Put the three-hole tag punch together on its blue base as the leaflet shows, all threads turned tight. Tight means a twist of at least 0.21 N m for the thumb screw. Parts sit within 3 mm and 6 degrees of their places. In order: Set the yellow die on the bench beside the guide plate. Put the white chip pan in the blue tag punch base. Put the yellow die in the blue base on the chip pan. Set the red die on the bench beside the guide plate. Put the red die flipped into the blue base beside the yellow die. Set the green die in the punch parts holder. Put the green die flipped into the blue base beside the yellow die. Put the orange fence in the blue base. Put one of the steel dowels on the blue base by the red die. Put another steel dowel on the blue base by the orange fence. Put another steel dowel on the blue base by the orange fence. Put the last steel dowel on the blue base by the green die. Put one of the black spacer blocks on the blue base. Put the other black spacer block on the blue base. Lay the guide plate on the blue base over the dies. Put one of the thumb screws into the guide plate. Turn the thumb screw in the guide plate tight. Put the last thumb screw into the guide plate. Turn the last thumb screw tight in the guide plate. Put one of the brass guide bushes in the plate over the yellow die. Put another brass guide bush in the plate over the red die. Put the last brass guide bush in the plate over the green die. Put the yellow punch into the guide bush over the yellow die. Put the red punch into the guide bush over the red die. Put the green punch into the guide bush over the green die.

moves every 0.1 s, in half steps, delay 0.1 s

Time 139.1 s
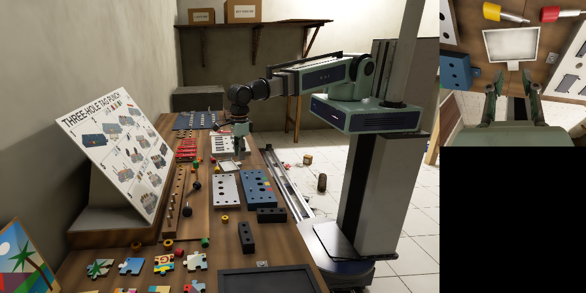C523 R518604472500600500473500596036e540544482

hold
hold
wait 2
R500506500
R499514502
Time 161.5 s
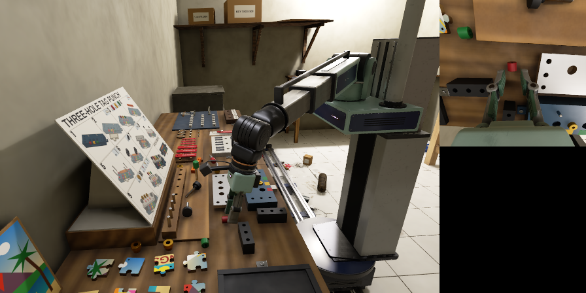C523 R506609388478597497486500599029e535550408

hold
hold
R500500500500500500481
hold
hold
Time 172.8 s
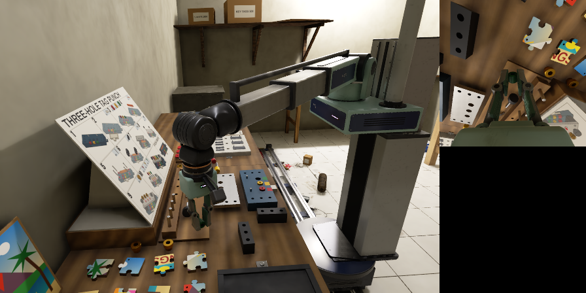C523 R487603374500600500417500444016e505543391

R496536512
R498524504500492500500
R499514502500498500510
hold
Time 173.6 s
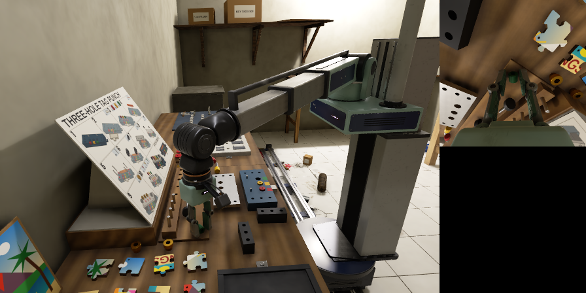C523 R486608376500600500424500435026e504549393

R500482500500500500503
R499464502496500498500
R490452511486500488500
R482454522475500478500
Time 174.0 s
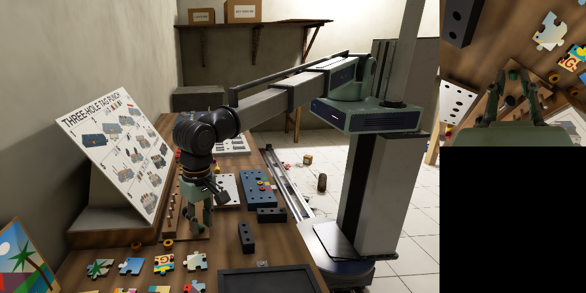C523 R486606376501600499424500435029e504547393

R476476526470500476500
R480498521475502478500
R488510514482502486500
hold
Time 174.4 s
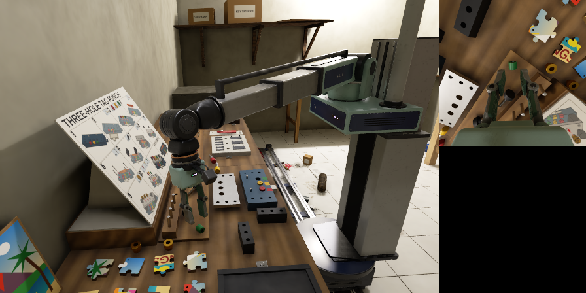C523 R483602379512598485424500436029e496544403

hold
hold
hold
R500508500
R500514500
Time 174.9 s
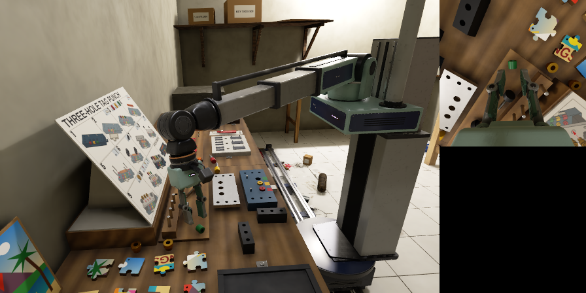C523 R482603380514597482423500436029e494545406

R500522500
R500526500
R500526500
R500522500
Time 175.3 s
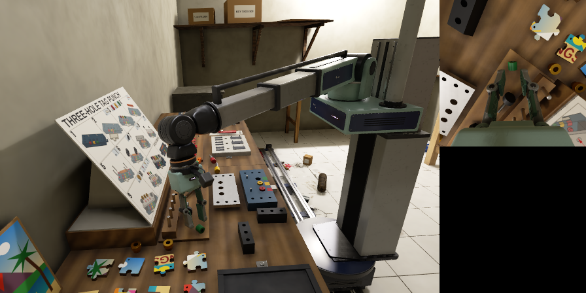C523 R483606380514597483423500436029e494548406

hold
R500508500
hold
R500502500500500500481
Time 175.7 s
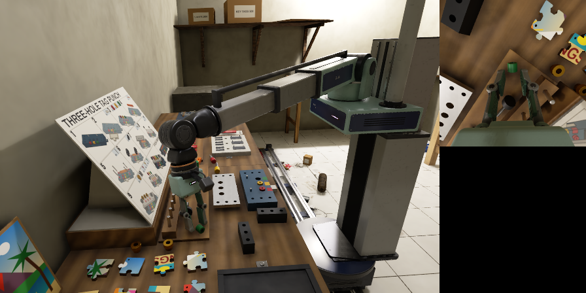C523 R483608380514597482423500436029e494550406

hold
hold
hold
hold
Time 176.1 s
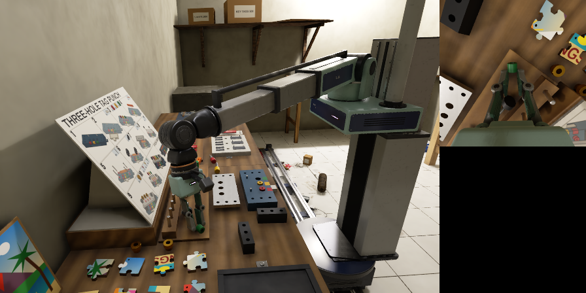C523 R482608380514597482423500436016e494550406

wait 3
R501482503504498502500
R507466508510494507500
R525450526520488517500
R544448545532480530500
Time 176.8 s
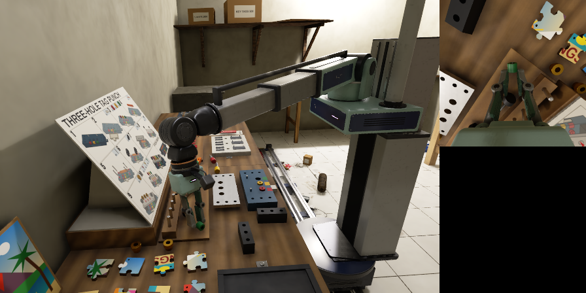C523 R483605381513598485424500435016e494548405

R563454566541474539500
R573464578544470545500
R577474582546468551500
R577480582544468554500
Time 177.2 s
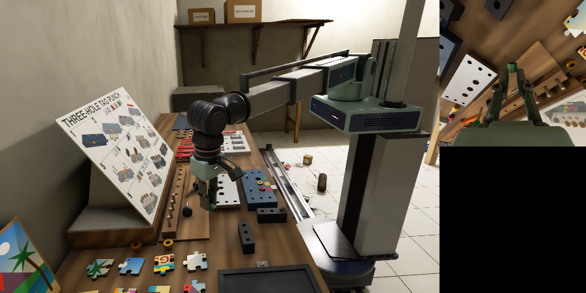C523 R492599391493600506434500425016e511541404

R577486582542468558500
R577488582540466559500
R578492580538466562500
R578492580535466563500
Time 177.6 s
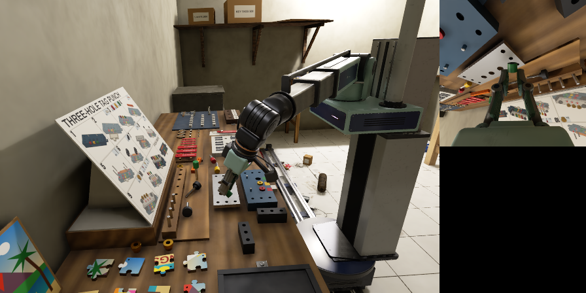C523 R504597404460589523449500414016e539543409

R579494579532466566500
R579494579527466566500
R581496579525468565500
R581500579521468565500
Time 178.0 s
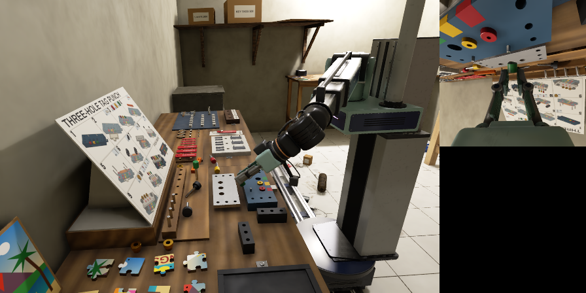C523 R517596416428564526465500406016e568553420

R579504579519470564500
R575510572515470559500
R559518555509476547500
R541522534506482532500
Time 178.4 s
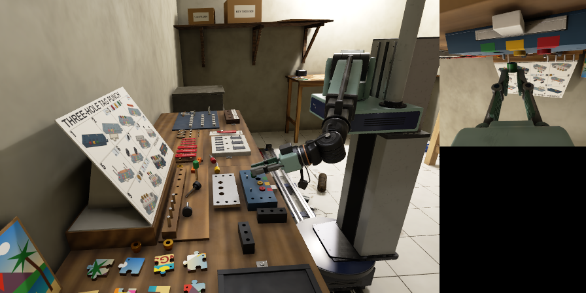C523 R529597429408534518481500402016e590567437

R520520517504490518500
R508512506503496508500
hold
hold
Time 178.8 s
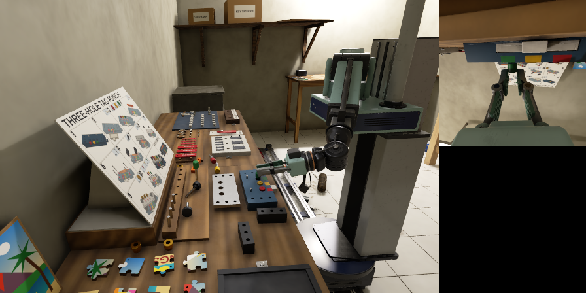C523 R532600432403523512487500401016e597575445

hold
R500504500
R500508500499500502500
R500510500
R500510500
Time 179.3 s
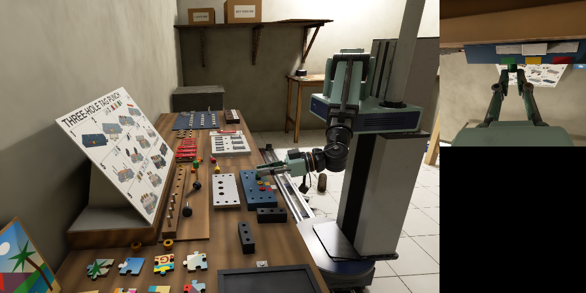C523 R532600432403522513487500401016e597576445

R500510500
R500508500
R500506500
hold
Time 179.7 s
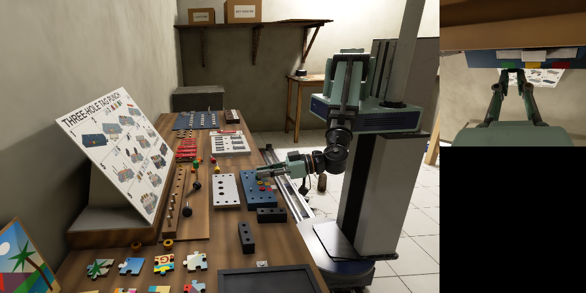C523 R532602432403522512487500401016e597578445

hold
hold
R500506500
R500512500
R500514500
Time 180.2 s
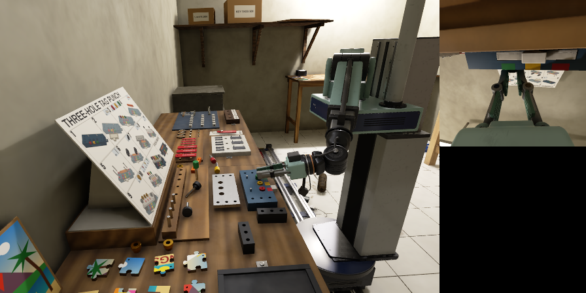C523 R532603432403522512487500401016e597578445

R500510500500500500510
R500506500500500500506
R500502500
hold
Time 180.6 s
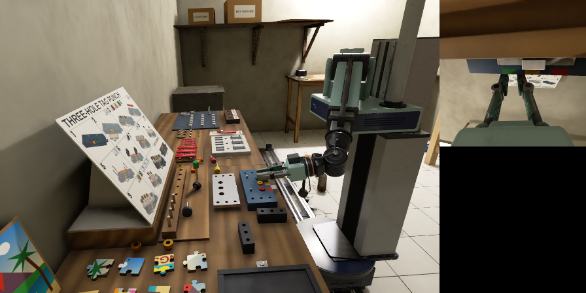C523 R532604432403522512487500401021e597580444

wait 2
R496482503500506496500
R492466507497514489504
R471452521494530477500
R450450537490544463500
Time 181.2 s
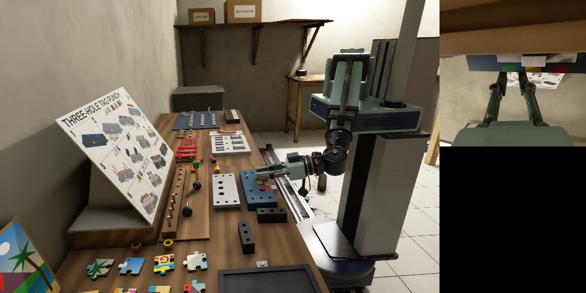C523 R532602432404524515485500401022e597577444

R430460549485556454500
R419472557479562449500
R415482560474566451500
R415490560469568451500
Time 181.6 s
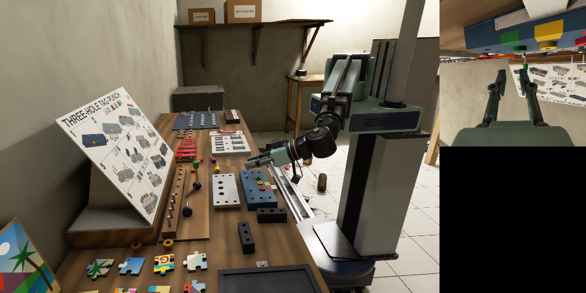C523 R523596439419545536459499409026e582563438

R416496558463570454500
R417500556459570457500
R415502556455572461500
R415504556450570466500
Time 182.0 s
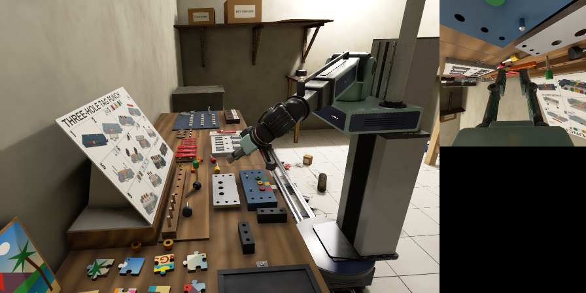C523 R509595448451571550428499431026e554550437

R414506555448570471500
R414508555445570476500
R411512555445570481500
R409514555444568487500
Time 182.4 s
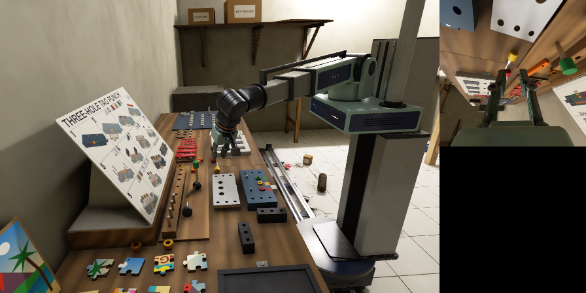C523 R496596457483590540407499463026e526542448

R409520555446566492500
R414524550447562498500
R431530539457552500500
R453532525468538501500
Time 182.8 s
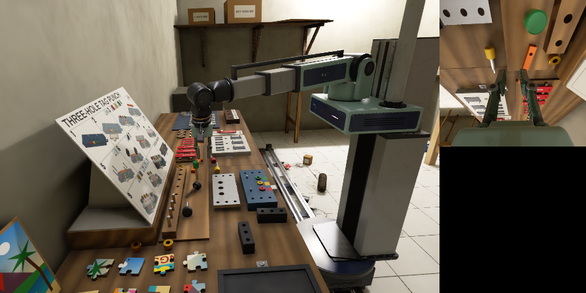C523 R482598465499599514400499499026e505540467

R475524514481522502500
hold
R496506503
hold
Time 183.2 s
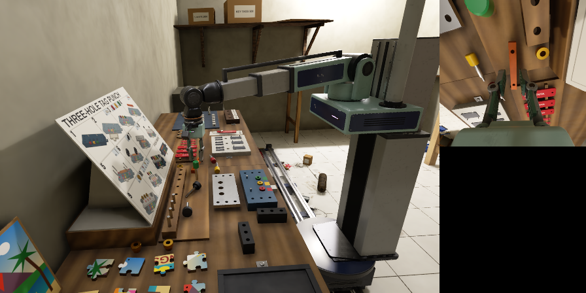C523 R476602468500600500401500516026e499543476

hold
R500500500
R500500500
R500506500
R500514500
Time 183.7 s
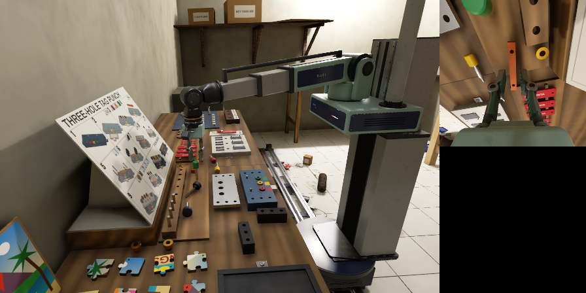C523 R476603468500600500401500516026e499544477

R500522500
R500528500
R500526500
R500522500
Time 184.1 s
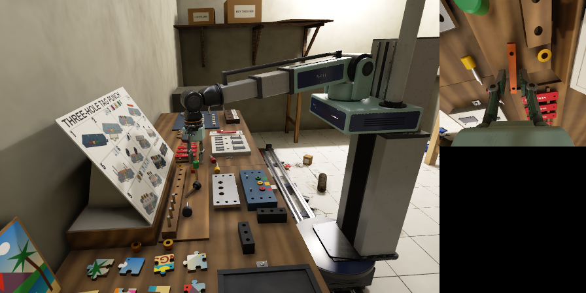C523 R476606468500600500401500516026e499546477

hold
hold
hold
R500500500500498500482
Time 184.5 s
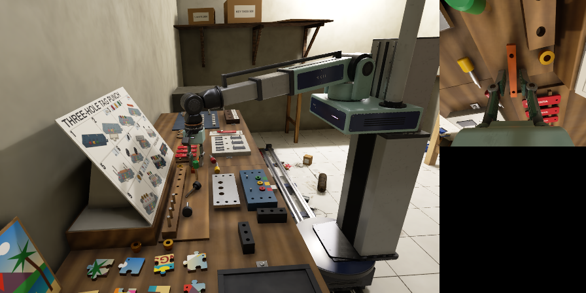C523 R476608468500600500401500516026e499548477

hold
hold
hold
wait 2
R500478500
